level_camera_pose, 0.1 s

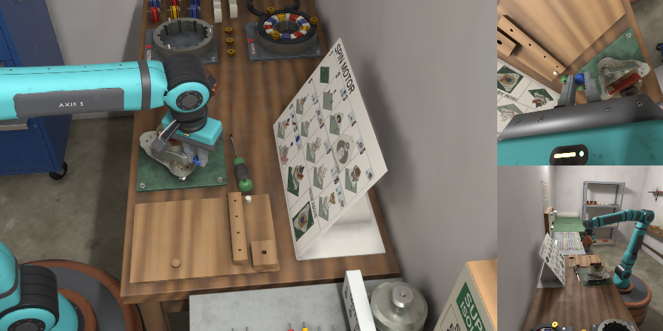R -119 841 822, 1 99 13, -91 -4 41, 18. Camera 1801, -1 73 69, 100 1 0
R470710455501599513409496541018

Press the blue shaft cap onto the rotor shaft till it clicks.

R466706467500598518402496522000
